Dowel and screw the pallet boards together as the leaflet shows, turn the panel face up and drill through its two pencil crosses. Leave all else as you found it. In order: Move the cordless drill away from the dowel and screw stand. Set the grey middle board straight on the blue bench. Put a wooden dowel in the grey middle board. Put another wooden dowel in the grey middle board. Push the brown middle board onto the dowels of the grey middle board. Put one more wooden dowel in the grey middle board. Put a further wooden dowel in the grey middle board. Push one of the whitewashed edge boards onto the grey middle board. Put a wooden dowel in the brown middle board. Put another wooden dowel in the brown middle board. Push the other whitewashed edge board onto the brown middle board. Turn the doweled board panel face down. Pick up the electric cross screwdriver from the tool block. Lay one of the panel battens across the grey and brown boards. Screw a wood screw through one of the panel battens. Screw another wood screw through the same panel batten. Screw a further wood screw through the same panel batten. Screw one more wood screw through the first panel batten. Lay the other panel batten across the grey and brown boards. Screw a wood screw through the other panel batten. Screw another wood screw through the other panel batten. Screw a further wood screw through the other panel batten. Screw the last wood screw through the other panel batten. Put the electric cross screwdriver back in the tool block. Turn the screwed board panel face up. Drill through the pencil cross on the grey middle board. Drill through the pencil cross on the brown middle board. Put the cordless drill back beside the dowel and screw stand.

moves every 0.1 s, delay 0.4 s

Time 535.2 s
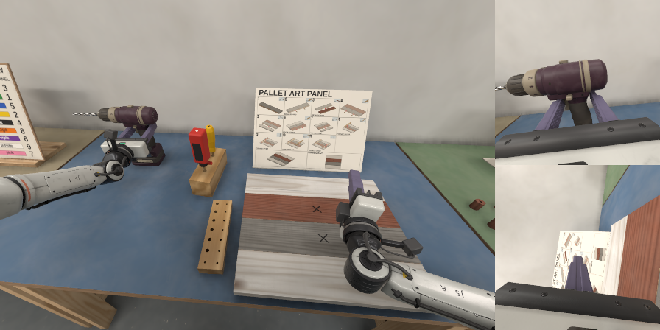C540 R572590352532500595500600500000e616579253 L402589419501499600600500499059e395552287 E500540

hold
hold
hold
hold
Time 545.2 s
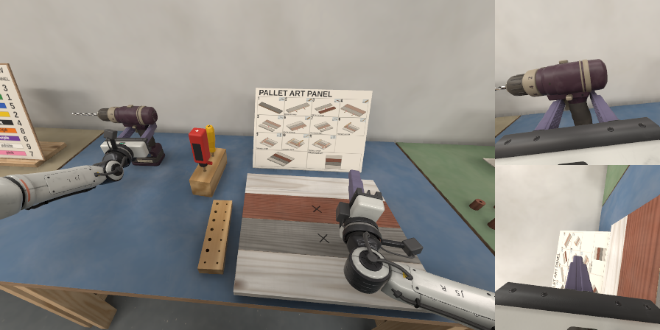C540 R572590352532500595500600500000e616579253 L402589419501499600600500499059e395552287 E500540

hold
hold
hold
hold
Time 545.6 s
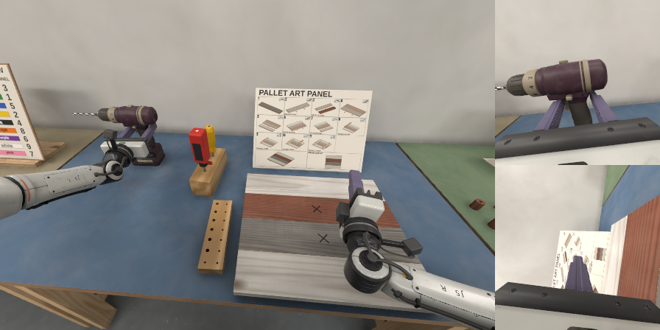C540 R572590352532500595500600500000e616579253 L402589419501499600600500499059e395552287 E500540

hold
hold
hold
hold
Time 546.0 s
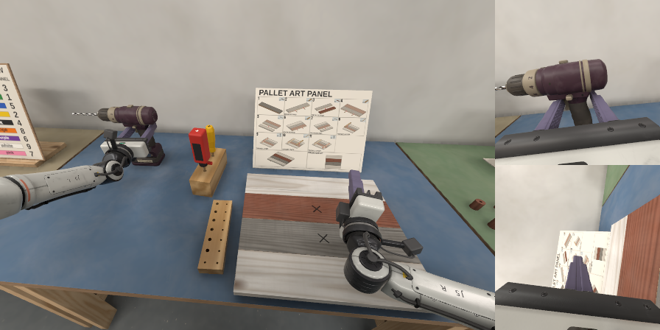C540 R572590352532500595500600500000e616579253 L402589419501499600600500499059e395552287 E500540

hold
hold
hold
hold
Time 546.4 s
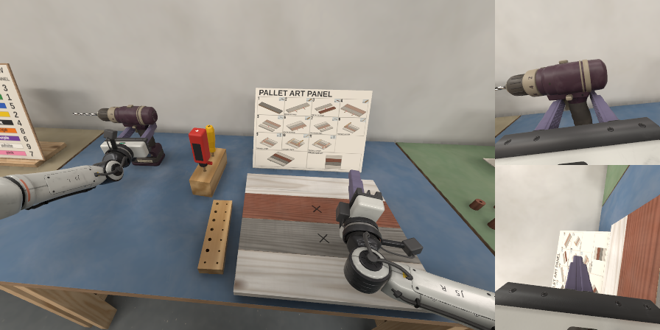C540 R572590352532500595500600500000e616579253 L402589419501499600600500499059e395552287 E500540

hold
hold
hold
hold
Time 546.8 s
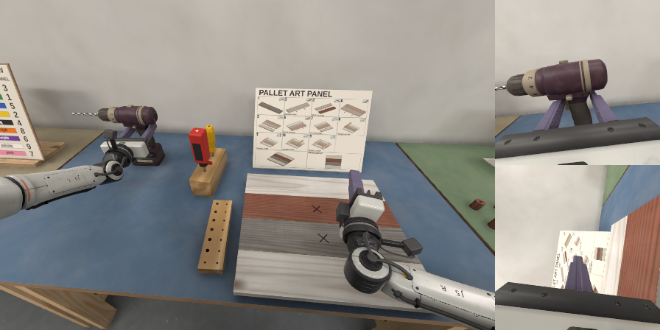C540 R572590352532500595500600500000e616579253 L402589419501499600600500499059e395552287 E500540

hold
hold
hold
hold
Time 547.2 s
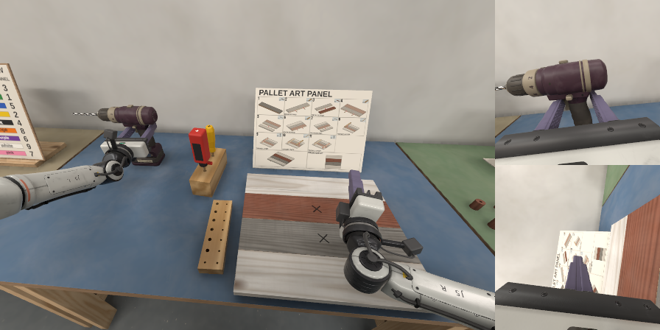C540 R572590352532500595500600500000e616579253 L402589419501499600600500499059e395552287 E500540

hold
hold
hold
hold
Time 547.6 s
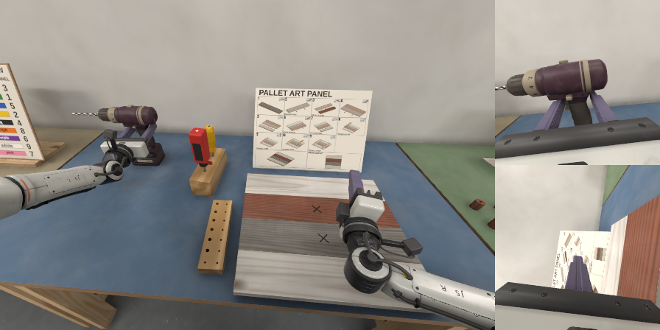C540 R572590352532500595500600500000e616579253 L402589419501499600600500499059e395552287 E500540

hold
hold
hold
hold
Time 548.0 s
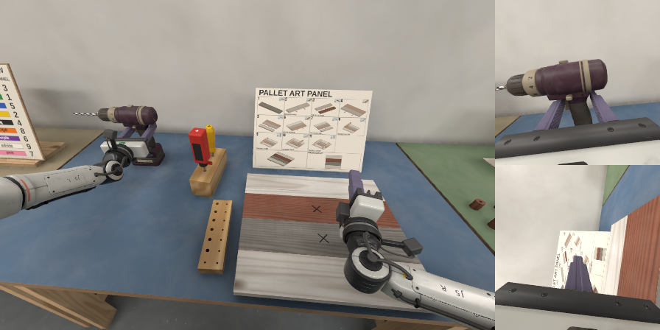C540 R572590352532500595500600500000e616579253 L402589419501499600600500499059e395552287 E500540

hold
hold
hold
hold
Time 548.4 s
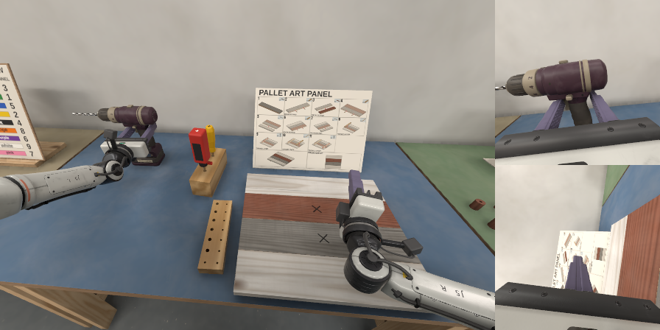C540 R572590352532500595500600500000e616579253 L402589419501499600600500499059e395552287 E500540

hold
hold
hold
hold
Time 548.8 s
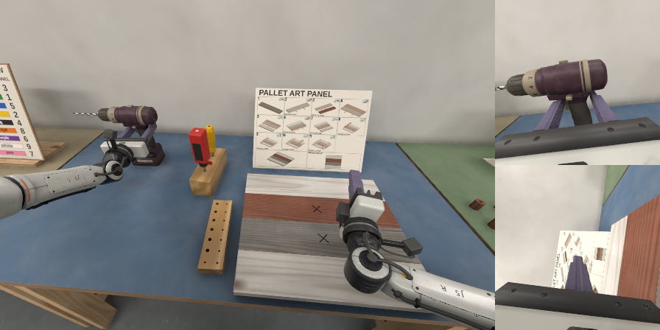C540 R572590352532500595500600500000e616579253 L402589419501499600600500499059e395552287 E500540

hold
hold
hold
hold
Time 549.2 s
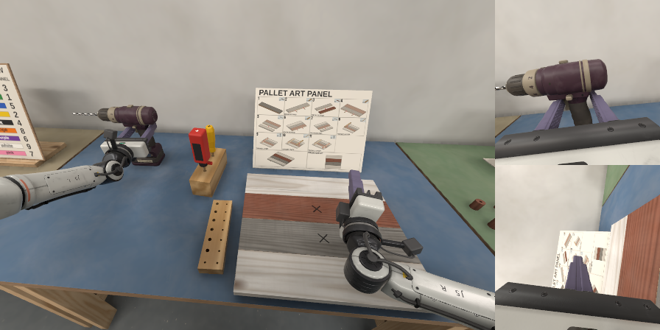C540 R572590352532500595500600500000e616579253 L402589419501499600600500499059e395552287 E500540

hold
hold
hold
hold
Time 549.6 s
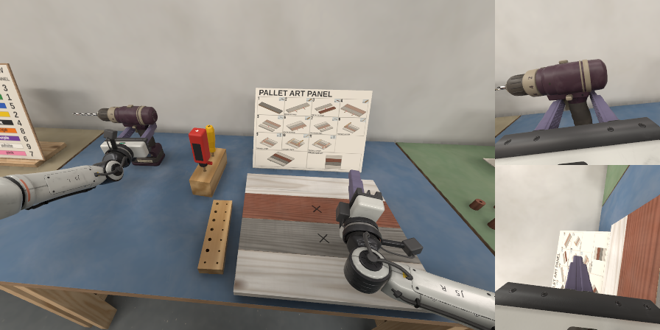C540 R572590352532500595500600500000e616579253 L402589419501499600600500499059e395552287 E500540

hold
hold
hold
hold
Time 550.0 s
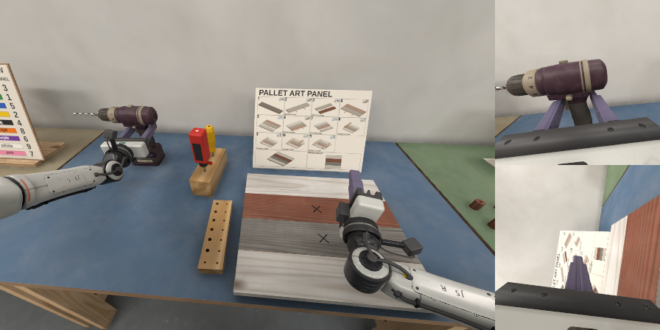C540 R572590352532500595500600500000e616579253 L402589419501499600600500499059e395552287 E500540

hold
hold
hold
hold
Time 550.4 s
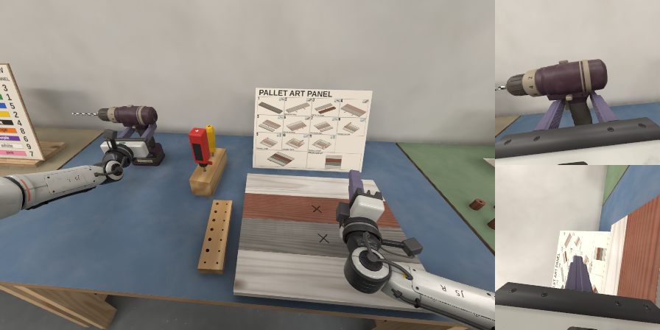C540 R572590352532500595500600500000e616579253 L402589419501499600600500499059e395552287 E500540

hold
hold
hold
hold
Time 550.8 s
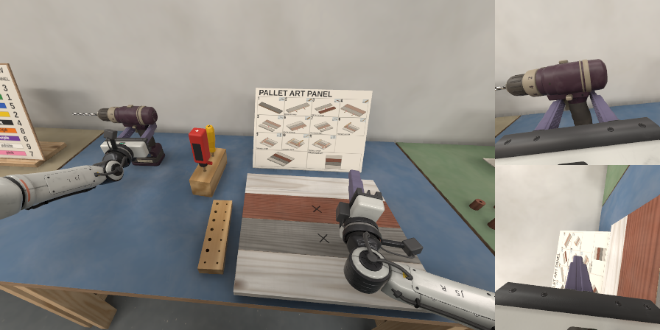C540 R572590352532500595500600500000e616579253 L402589419501499600600500499059e395552287 E500540

hold
hold
R497500482500503499500 L500494500
R494499465500506499500 L501487498
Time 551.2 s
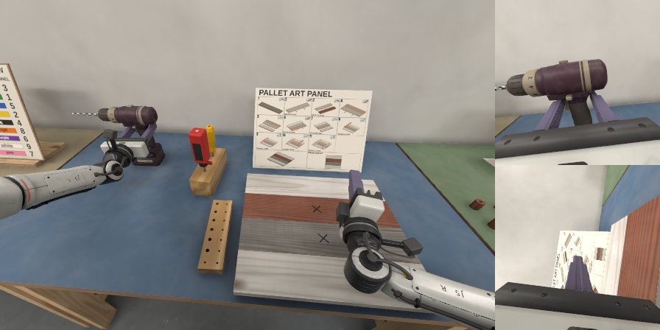C540 R572590352532500595500600500000e616579253 L402589419501499600600500499059e395552287 E500540

R496498458501507499500 L501475494
R502497458502507499500 L502463489
R514496465504504501500 L506459479502501499500e475473483
R526496474505499502500 L514463468501503497500e472473478
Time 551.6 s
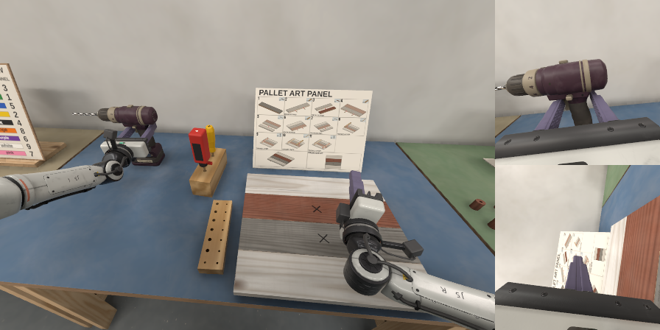C540 R572590349534500594501600500000e616580252 L402589419501500600600500499059e394552286 E500540

R529499478501494501500 L521472460500505496500e471479472
R524502480496492500500 L525475457501506495500e474485471
R514502487496494500500 L527479455501506494500e477490472
R505501495 L528480456500506493500e480494473
